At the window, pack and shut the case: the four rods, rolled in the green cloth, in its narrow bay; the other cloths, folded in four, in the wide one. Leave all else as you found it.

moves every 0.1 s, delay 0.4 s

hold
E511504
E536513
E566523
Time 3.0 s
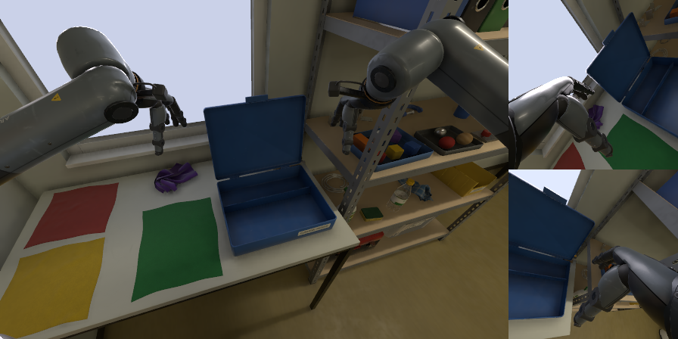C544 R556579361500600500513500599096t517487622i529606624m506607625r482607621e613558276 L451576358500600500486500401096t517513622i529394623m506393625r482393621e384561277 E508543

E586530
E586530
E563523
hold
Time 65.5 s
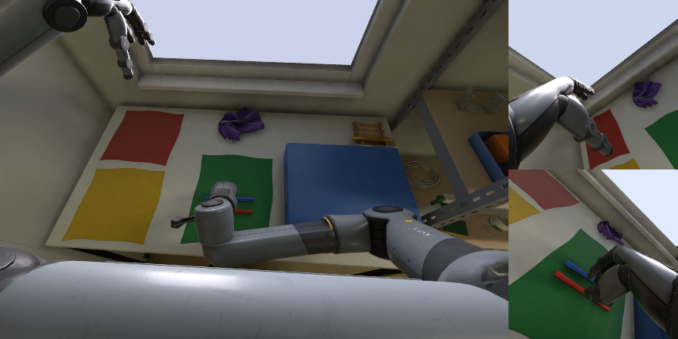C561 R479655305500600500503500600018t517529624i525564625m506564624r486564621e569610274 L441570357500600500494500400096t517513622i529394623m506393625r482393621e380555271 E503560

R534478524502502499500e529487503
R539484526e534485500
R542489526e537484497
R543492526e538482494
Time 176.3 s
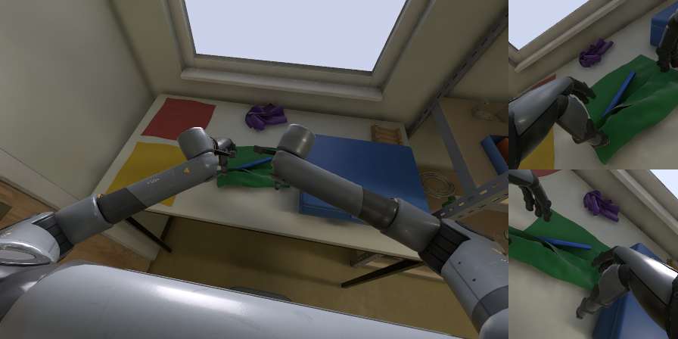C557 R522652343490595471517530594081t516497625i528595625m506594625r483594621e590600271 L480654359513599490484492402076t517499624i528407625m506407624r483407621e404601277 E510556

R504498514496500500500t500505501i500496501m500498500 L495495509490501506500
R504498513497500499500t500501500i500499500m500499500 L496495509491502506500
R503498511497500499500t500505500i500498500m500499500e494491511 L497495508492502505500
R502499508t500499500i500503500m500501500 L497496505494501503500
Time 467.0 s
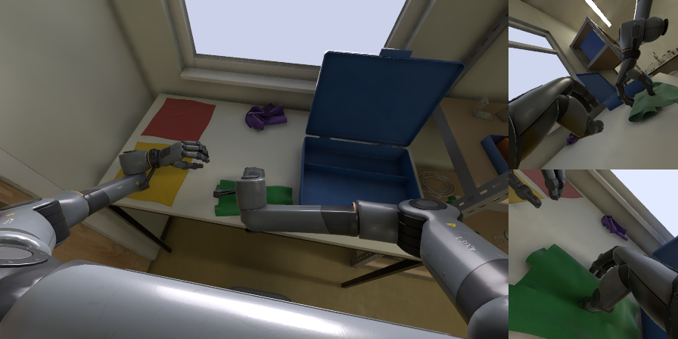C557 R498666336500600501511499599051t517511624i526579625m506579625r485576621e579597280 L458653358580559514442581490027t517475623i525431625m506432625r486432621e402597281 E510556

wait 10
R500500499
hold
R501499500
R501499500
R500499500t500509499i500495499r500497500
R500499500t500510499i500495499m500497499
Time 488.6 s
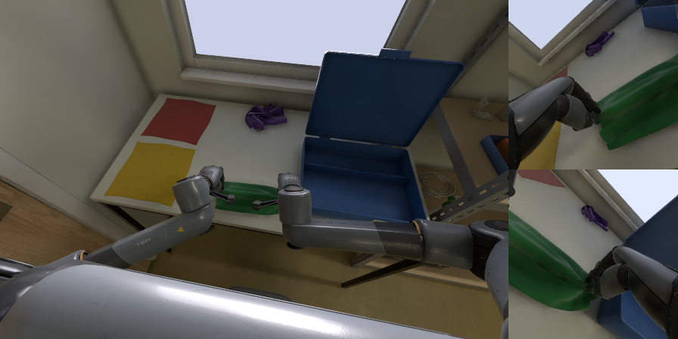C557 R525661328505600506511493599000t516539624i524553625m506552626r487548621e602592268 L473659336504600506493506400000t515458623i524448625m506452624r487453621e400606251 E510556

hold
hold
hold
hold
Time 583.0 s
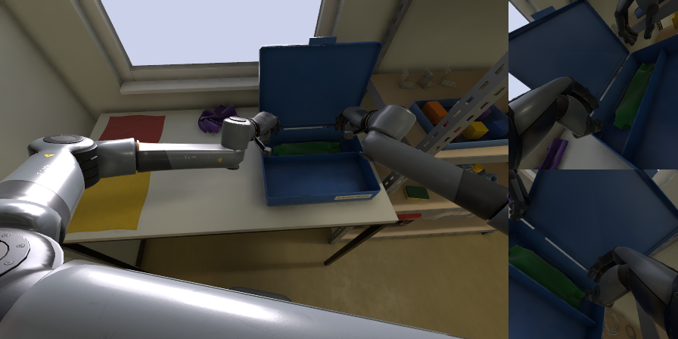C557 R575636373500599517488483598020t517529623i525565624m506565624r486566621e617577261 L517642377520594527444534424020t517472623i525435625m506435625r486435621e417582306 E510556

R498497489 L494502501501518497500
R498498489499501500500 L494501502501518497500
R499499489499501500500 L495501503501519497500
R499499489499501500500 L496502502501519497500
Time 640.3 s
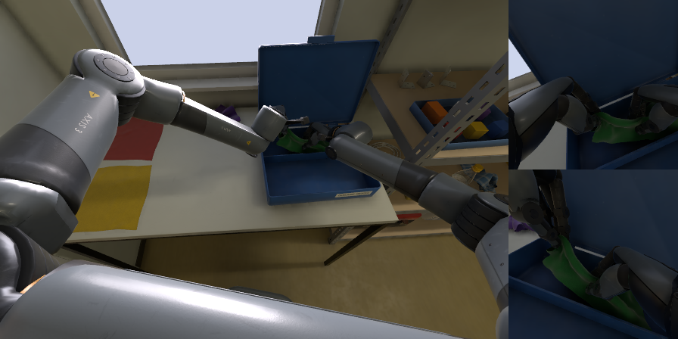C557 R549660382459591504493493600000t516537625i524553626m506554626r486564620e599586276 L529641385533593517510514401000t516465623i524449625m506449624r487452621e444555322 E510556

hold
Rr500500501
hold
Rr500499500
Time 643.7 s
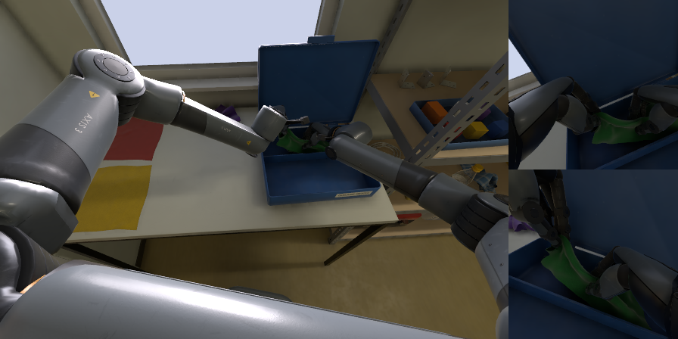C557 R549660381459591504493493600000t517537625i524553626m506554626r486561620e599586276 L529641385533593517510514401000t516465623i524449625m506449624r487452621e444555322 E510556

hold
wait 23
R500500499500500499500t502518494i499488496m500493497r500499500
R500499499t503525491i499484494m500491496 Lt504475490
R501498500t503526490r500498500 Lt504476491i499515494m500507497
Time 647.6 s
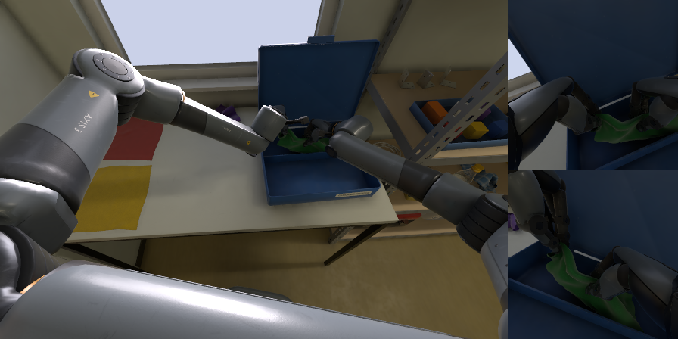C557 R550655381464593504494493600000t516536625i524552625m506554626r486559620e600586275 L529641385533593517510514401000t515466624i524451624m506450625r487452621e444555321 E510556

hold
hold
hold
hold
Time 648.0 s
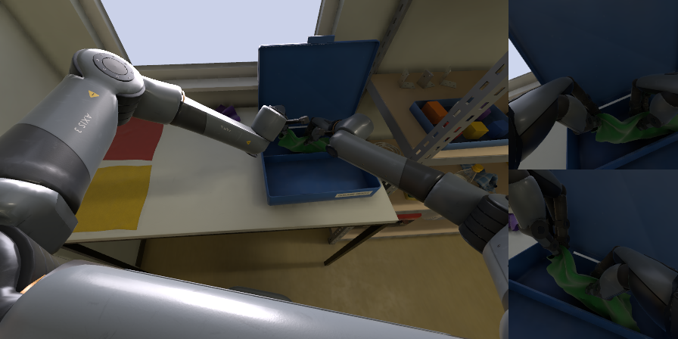C557 R550654381465594504494493600000t516536625i524552625m506554626r486559620e601585275 L529641385533593517510514401000t515466624i524451624m506450625r487452621e444555322 E510556

hold
hold
hold
R500499499
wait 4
Rt502517495i499490496m500494497 Lt504473490i499515494m500508496
Lt505471489i499516493m500509496
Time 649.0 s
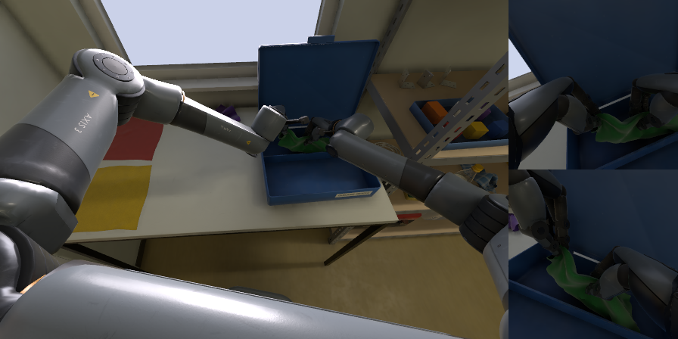C557 R550654381465594504494493600000t516536625i524552625m506554626r486559620e601585275 L529641385533593517510514401000t515466624i524451624m506450625r487452621e444555322 E510556

Rt502518494m500493497 Lt505470488
Ri499489496 Lm500509495
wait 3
R500498500500500499500
R500497500500500498500
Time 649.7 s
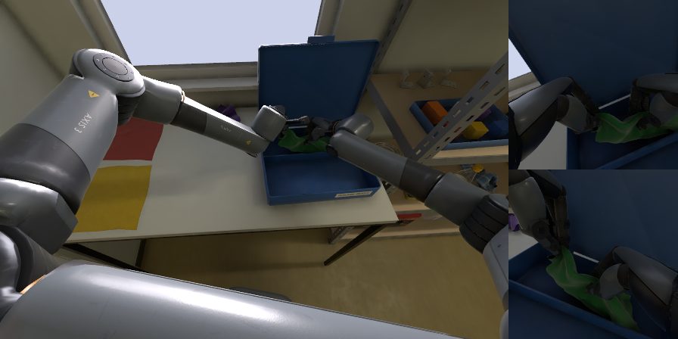C557 R550654381465594504494493600000t516537625i524553626m506554626r486559620e601585275 L529641385533593516510514401000t515466624i524451625m506450625r487452621e444555322 E510556

R501496500500500497500 L499499498500500499500
R501495499500500497500 L499500497500500498500
R501493500501500496500 L498500498500500498500
R501493500501500496500 L498500498501501498500
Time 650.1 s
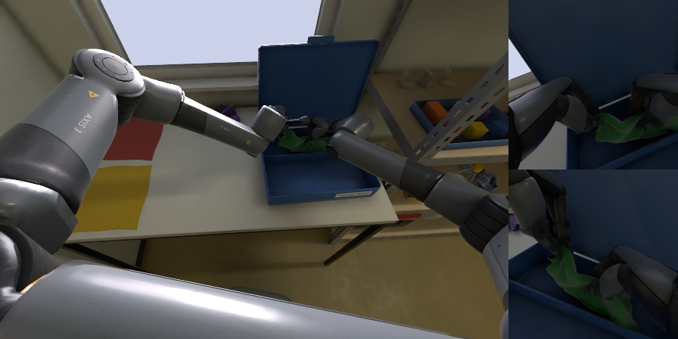C557 R550654381466594504494493600000t516536625i524552625m506554626r486559620e601585275 L529641385533593516510514401000t515466624i524451625m506450625r487452621e444555321 E510556

R502493500500500496500 L499500497501501498500
R501492500500500496500 L499500497500500498500
R501493499500500496500 L499499498500500498500
R501494499500500496500 L499500498
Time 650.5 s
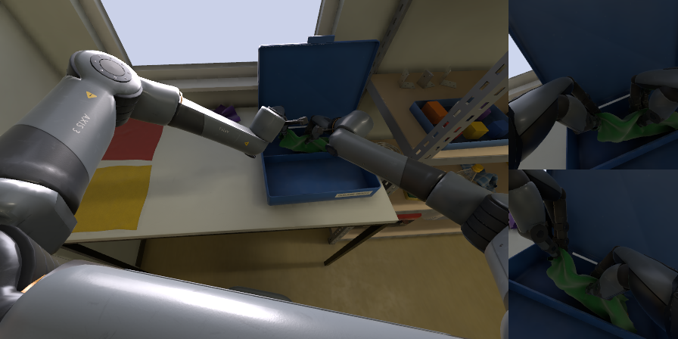C557 R550652381470595505494493600000t516536625i524552625m506554626r486559620e602585275 L529641384535592516510514401000t515466624i524451625m506450625r487452621e442556321 E510556

R501495500500500497500 L499500498500500499500
L499500498500500499500
R501498500500500499500
hold
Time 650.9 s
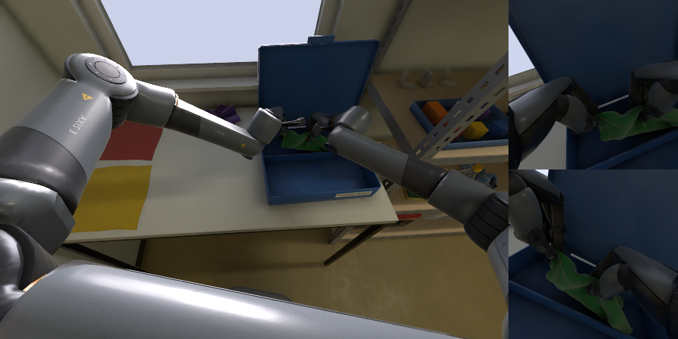C557 R551649381476597505493493600000t516536625i524552625m506554626r486559620e602584275 L529641384538591517510514402000t515466624i524451625m506450625r487452621e440557321 E510556

hold
hold
hold
hold
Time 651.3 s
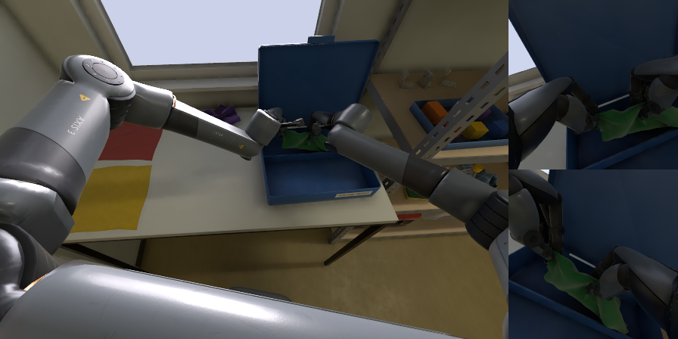C557 R552648381479598505493493600000t516536625i524552625m506554626r486559620e602583275 L528641383539591517510514402000t515466624i524451625m506450625r487452621e439557321 E510556

hold
hold
hold
hold
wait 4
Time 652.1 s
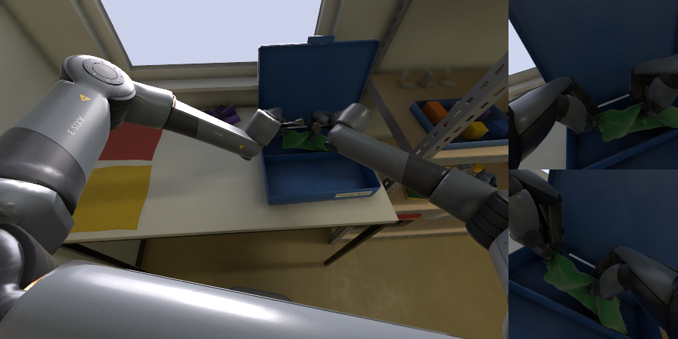C557 R552648382479598505493493600000t516536625i524552625m506554626r486559620e602583275 L528641383539591517510514402000t515466624i524451625m506450625r487452621e439557321 E510556

hold
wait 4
R500498499 L500499500
R500497499
R500496500501500501500 L500498500500501499500
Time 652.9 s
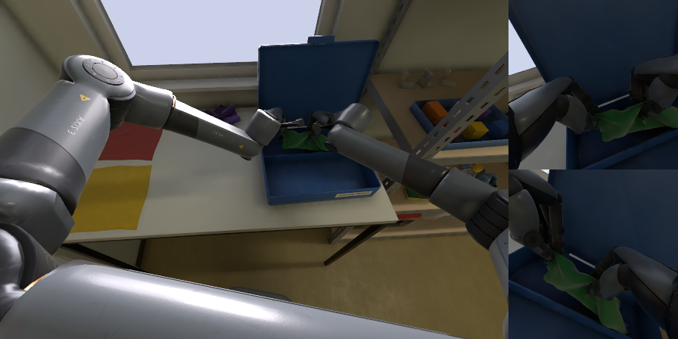C557 R552648382479598505493493600000t516536625i524552625m506554626r486559620e602583275 L528641383539591517510514402000t515466624i524451625m506450625r487452621e439557321 E510556

R500494500 L500497500
R501493500 L499497499500501500500
R501493500500500501500 L499497499500501500500
R500493500 L499497500500501499500
R500492500501500501500 L499496500500501499500
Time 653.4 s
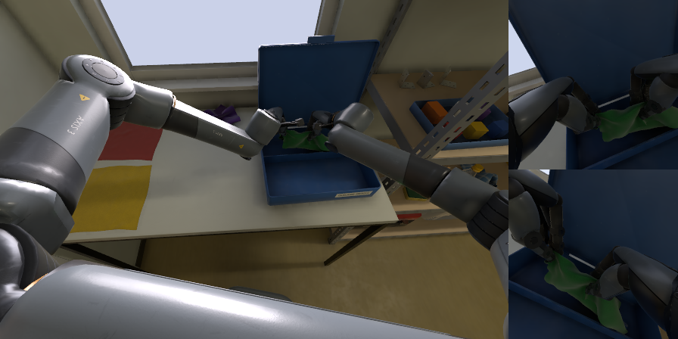C557 R552647381479598506493493600000t516536625i524552625m506554626r486559620e603583275 L528640383539590517510514401000t515466624i524451625m506450625r487452621e439557321 E510556

R501492501 L499496500
R501493500500500501500 L500496499500501500500
R501493500500500501500 L500497499
R501494500501500501500 L500498500500501499500
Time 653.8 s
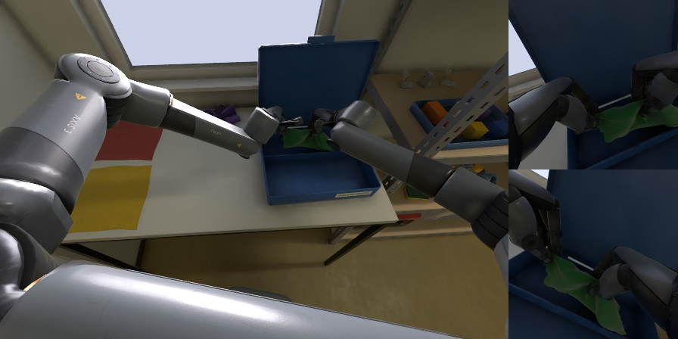C557 R552645382478597506493492599000t516536625i524552625m506554626r486559620e604582275 L528639383540590516508514401000t515466624i524451625m506450625r487452621e438556321 E510556

R500495500 L500498500
R500497500 L499498500
hold
hold
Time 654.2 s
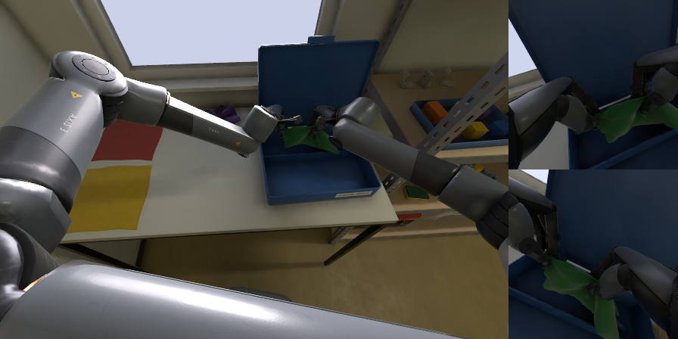C557 R552642382476597507493492599000t516536625i524552625m506554626r486559620e605581274 L528638383541590516507514401000t515466624i524451625m506450625r487452621e437555321 E510556

R500499499
hold
hold
hold
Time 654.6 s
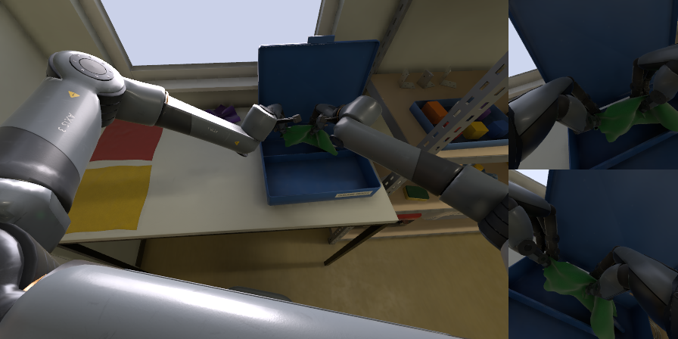C557 R552641382476597507493491599000t516536625i524552625m506554626r486559620e605581274 L528637383542590515507514401000t515466624i524451625m506450625r487452621e436555320 E510556

hold
hold
hold
hold
hold
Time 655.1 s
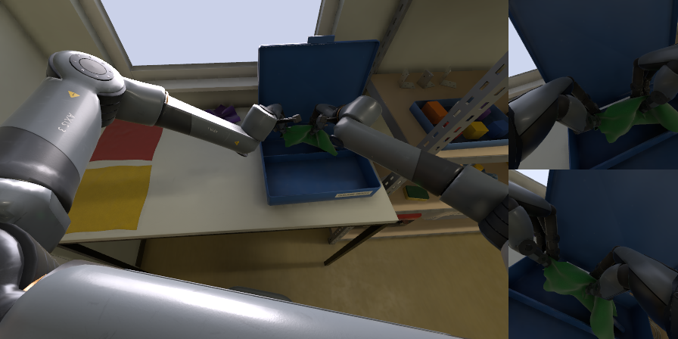C557 R552641382476597507493491599000t516536625i524552625m506554626r486559620e605581274 L528637383542590515507514401000t515466624i524451625m506450625r487452621e436555320 E510556

R500501500 L500501500
R501503500 L500503500
R501505499500500501500 L499505499501501500500
R500507499 L499506499
R499509499 L498507499e501503500
R500510498 L499508499
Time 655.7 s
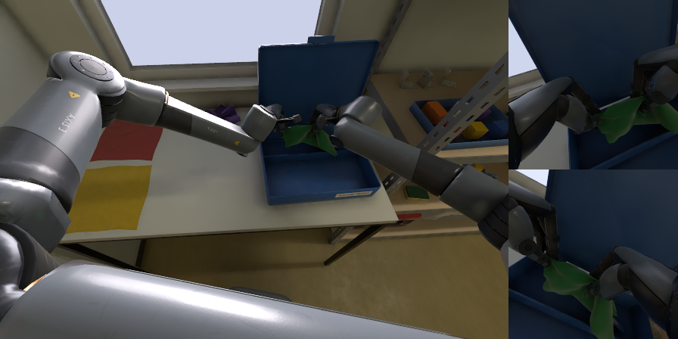C557 R552641382476597507493491599000t516536625i524552625m506554626r486559620e605581274 L528637383542590515507514401000t515466624i524451625m506450625r487452621e436555321 E510556

R501510498499500501500 L499508499
R501510499e498501501 L499508498
R500510499t502519494i499489496e498501501 L498509499
R500511499t502518494i499490496 L498509499
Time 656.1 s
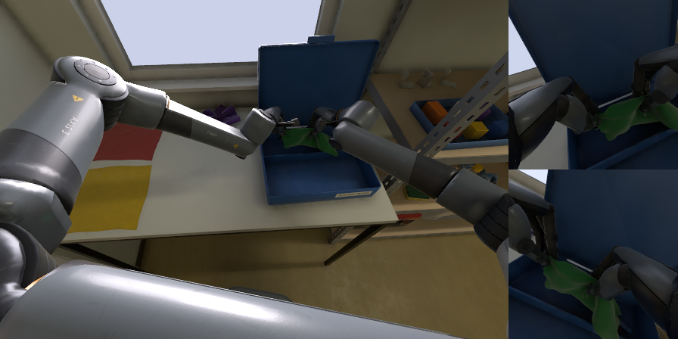C557 R552644382475596507493491599000t516536625i524552625m506554626r486559620e604582274 L527640383542590516506515401000t515466624i524451625m506450625r487452621e436557320 E510556

R500511499500500501500 L499508499
R500511499 L499508499
R500510499 L499509499
R499510499 L499509499
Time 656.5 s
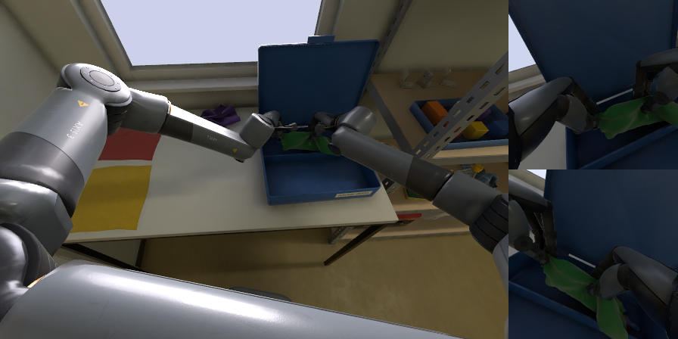C557 R552649381474596506494492599000t516536625i524551625m506554626r486559620e604583274 L527644383542590516506514401000t515466624i524451625m506450625r487452621e437560320 E510556

R499510498 L498508499
R499511498500500501500 L498508499
R499510499 L499508499
R499508499 L500507500e504502500
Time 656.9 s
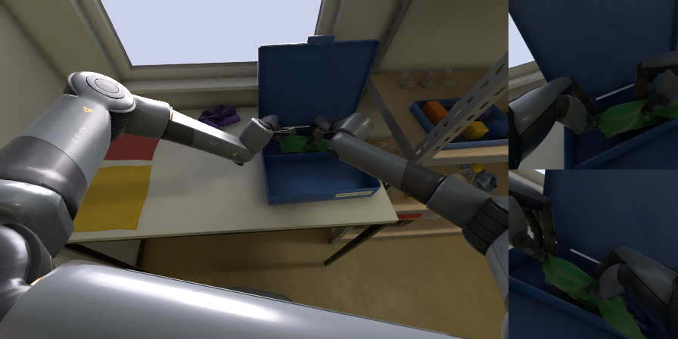C557 R552654381473596506494492599000t516535625i524550625m506554626r486559620e602586274 L526648382542590516506514401000t515466624i524451625m506450625r487452621e437563320 E510556

R499506499 L499505500e502500500
R499504500 L499503500
hold
R500500500
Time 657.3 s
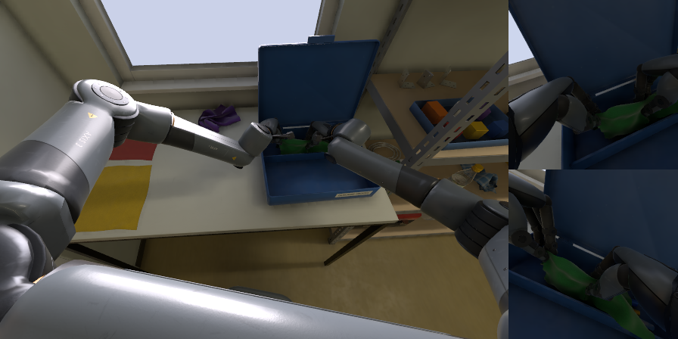C557 R552658381472596506494492599000t516535625i524550625m506554626r486559620e600588274 L526652382542590516506514401000t515466624i524451625m506450625r487452621e437566319 E510556

hold
hold
Rt502518494m500494497
Rt502511496i500499499m500499498r500502500
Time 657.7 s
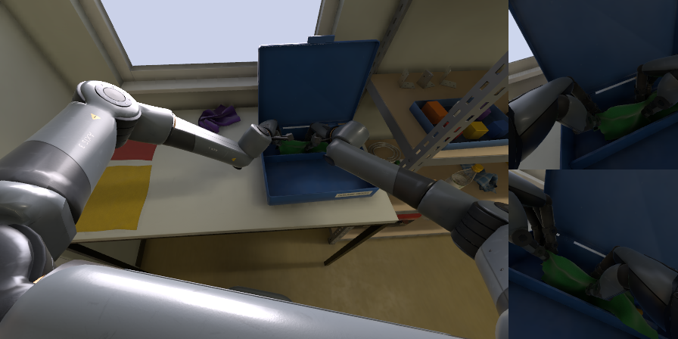C557 R551660380472596506494492599000t516535625i524550625m506554626r486559620e600589274 L526653382542590516506515401000t515466624i524451625m506450625r487452621e438566319 E510556

Rt501499498i501509500m500508498r499506500
Rt501492499i501516501m500511499r499508500
Rt501490499i502517500m500513499
Rt500491500i501512499m500508500
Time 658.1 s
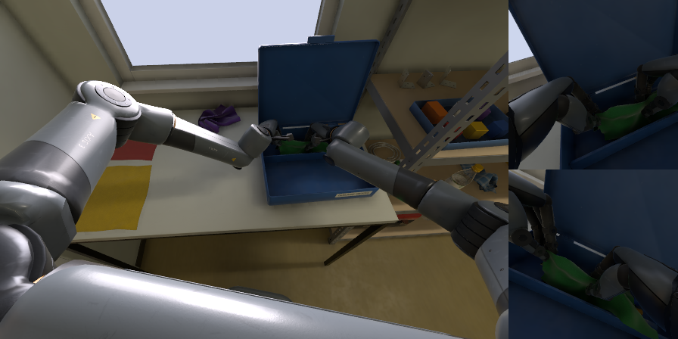C557 R551660380472596506494492599000t516535625i524550625m506554626r486559620e599589274 L526653382542590516506515401000t515466624i524451625m506450625r487452621e438566319 E510556

Rt500496500i500504499
hold
hold
hold
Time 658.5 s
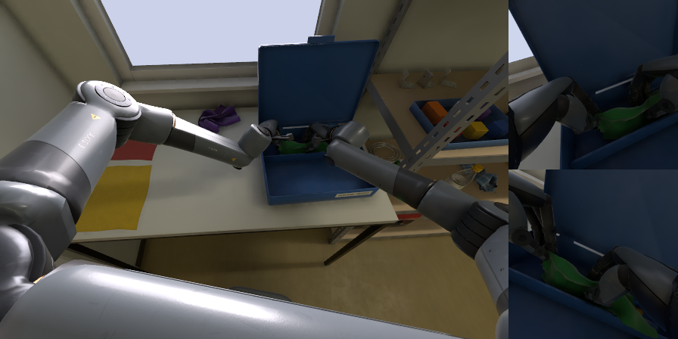C557 R552660380472596506494492599020t517528623i525565625m506565624r486567620e599589274 L526653382542590516506515401000t515466624i524451625m506450625r487452621e438566319 E510556

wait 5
R500496500
R501493500
R503488500
R505485500
R508482500
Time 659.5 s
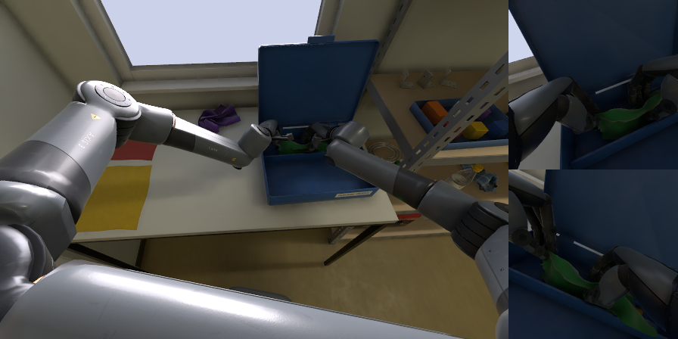C557 R552660380472596506494492599024t517526624i525567624m506567624r486567620e599589274 L526653382542590516506515401000t515466624i524451625m506450625r487452621e438566319 E510556

R509480499
R512480497501500498500
R514482496502500497500
R515485494502501497500
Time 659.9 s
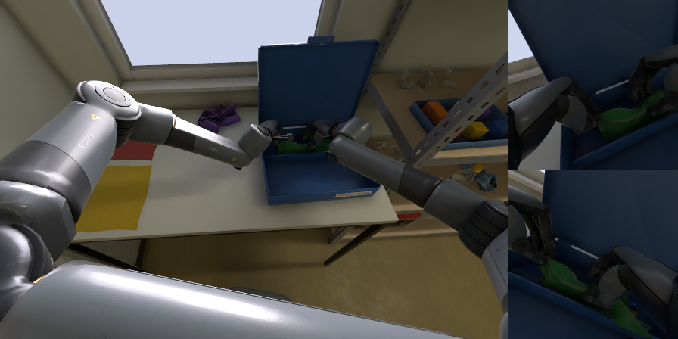C557 R553655381472596507494491599024t517526624i525567624m506567624r486567620e602587273 L526653382542590516506515401000t515466624i524451625m506450625r487452621e438566319 E510556

R516486493502501496500e513490491
R515489494502500496500
R513491495502500497500
R510494495502500497500
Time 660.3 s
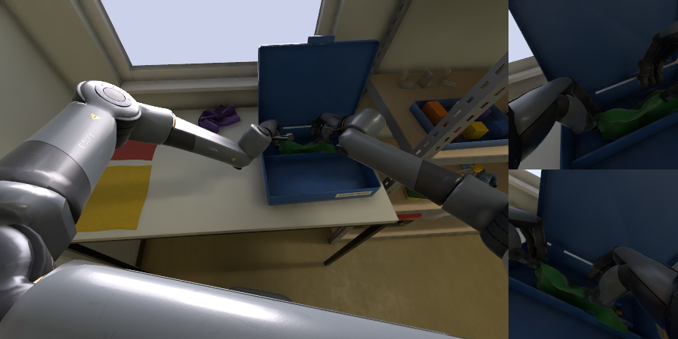C557 R558647380474596508494490599024t517526624i525567624m506567624r486567620e607583271 L526653382542590516506515401000t515466624i524451625m506450625r487452621e438566319 E510556

R508495497
R504498498
hold
hold
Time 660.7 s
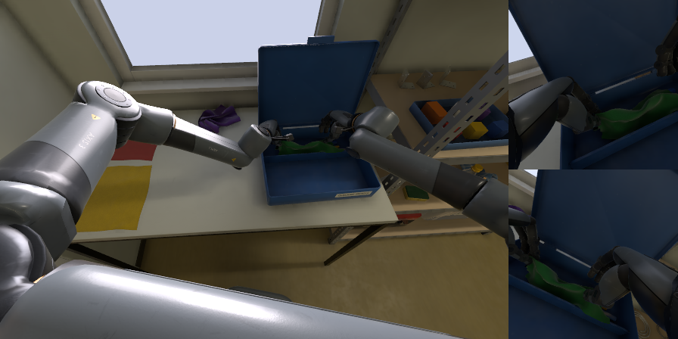C557 R564643377480597511494487599024t517526624i525567624m506567624r486567620e612580267 L526653382542590516506515401000t515466624i524451625m506450625r487452621e438566319 E510556

hold
hold
hold
hold
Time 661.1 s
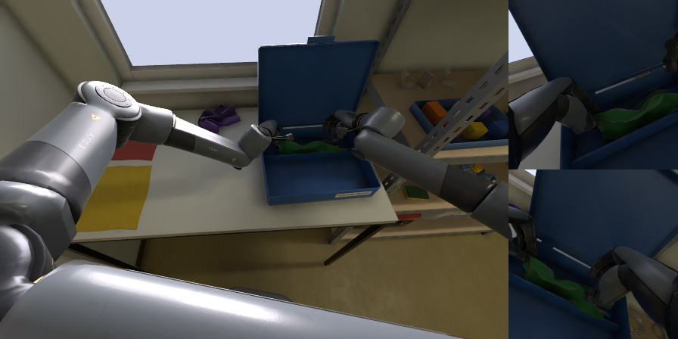C557 R567642376481597512494486599024t517526624i525567624m506567624r486567620e613579265 L526653382542590516506515401000t515466624i524451625m506450625r487452621e438566319 E510556

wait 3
Lt504474490i499513494m500506496r500498500
Lt503488496i500498500m500496499r499492500
Lt502503499i501487500m500485500r498480502
Lt501509500i501484500m500485500r499486500
Lt501512500i502484499m500486499r499492499
Lt500508501i501491500m500494500r500496499
Lt500503500i500498500m500499500
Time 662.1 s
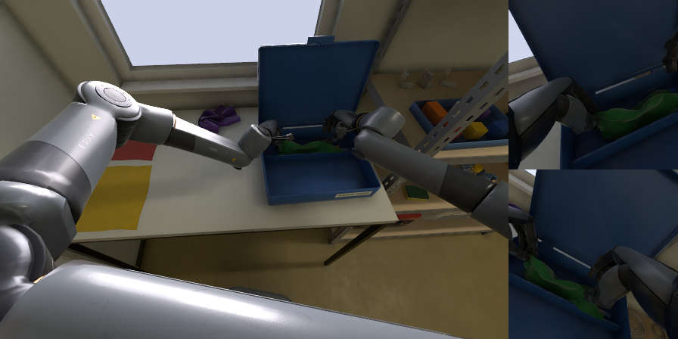C557 R567642376481597512494486599024t517526624i525567624m506567624r486567620e613579265 L526653382542590516506515401000t516464623i524447625m506447625r487448621e438566319 E510556

Lr500497500
Lt500499500
hold
hold
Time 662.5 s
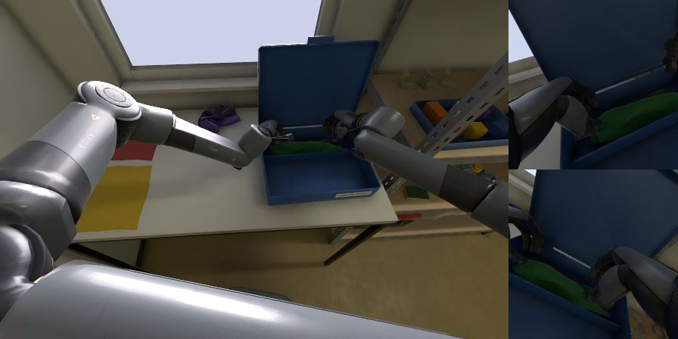C557 R567642376481597512494486599024t517526624i525567624m506567624r486567620e613579265 L526653382542590516506515401025t517474623i525432625m506432624r486436621e438566319 E510556

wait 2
R499501501500502499500t500497500i500504500m500504500r500504500 L499498500
R497503501499504497500t500495500i500505500m500505500r500505500 L498495500
R495505502498506496500t500496500 L497491500
R494507503498508495500 L496488499
R493510503497509495500 L494486499
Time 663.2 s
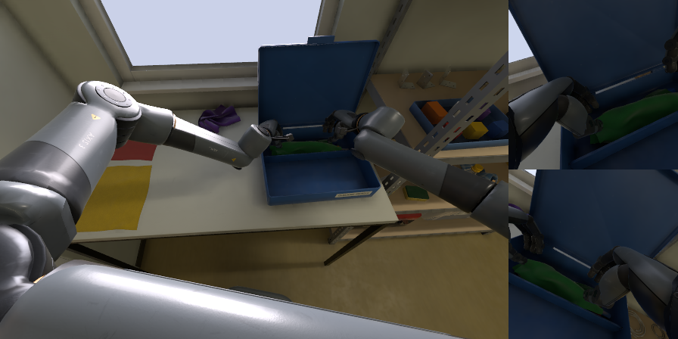C557 R567642376481597512494486599024t517526624i525567624m506567624r486567620e613579265 L526653382542590516506515401024t517473624i525433625m506433624r486433621e438566319 E510556

R492512503497509495500 L493485499500500501500
R494514503498507496500 L492486497499500503500
R495515502 L491486495499499504500
R497515501500501499500 L492487493499499506500e498479502
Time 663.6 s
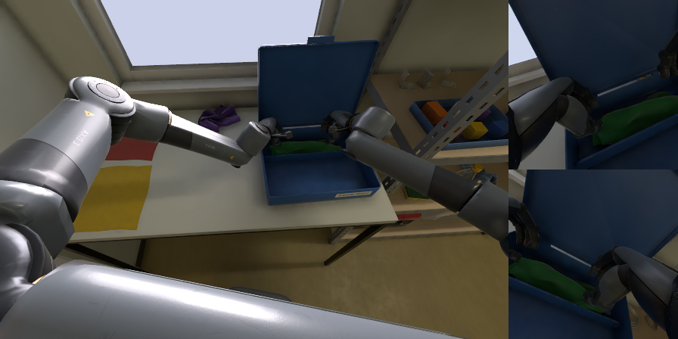C557 R565644377488599512502489599033t517522624i526572624m506572624r485572621e610582267 L524650382542590516506515401024t517473624i525433625m506433624r486433621e436564319 E510556

R498514501 L492488491499499508500e502478503
R498513501 L493490491499499508500e502481502
R499512500 L493492492499499507500e502486502
R499509500 L495494494499499506500e503489502
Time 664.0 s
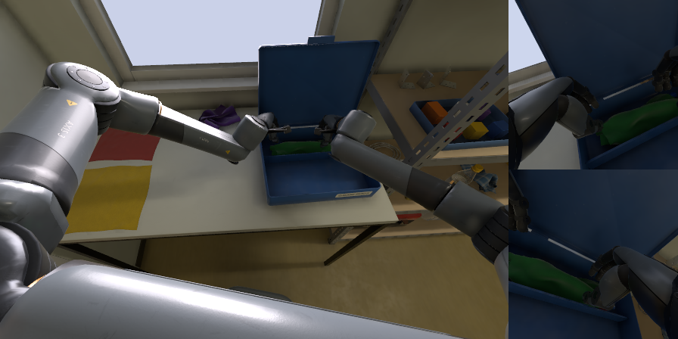C557 R563650378494599509511492599033t517522624i526572624m506572624r485572621e605587270 L521644381539591515506514401024t517473624i525433625m506433624r486433621e432558319 E510556

R500506500 L496497495499499504500e502492502
L499498497500500502500
hold
hold
